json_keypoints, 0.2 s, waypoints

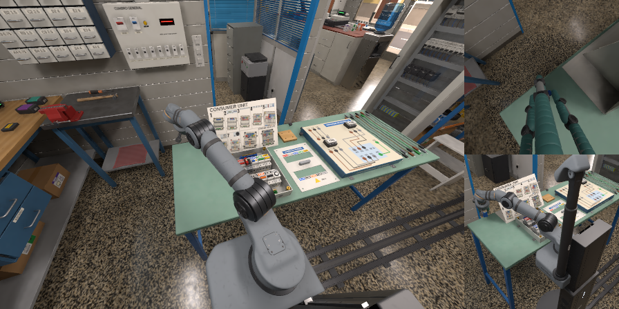R 828 138 84, 48 -24 -85, -2 -97 26, 44. Base. Camera 16 145 735, 65 -21 -73, -30 -95 0
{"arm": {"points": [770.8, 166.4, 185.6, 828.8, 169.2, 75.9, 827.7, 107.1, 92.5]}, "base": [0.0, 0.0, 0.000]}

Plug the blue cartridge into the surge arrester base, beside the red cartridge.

{"arm": {"points": [770.7, 167.1, 193.0, 828.6, 163.5, 84.8, 827.6, 113.9, 98.2]}}
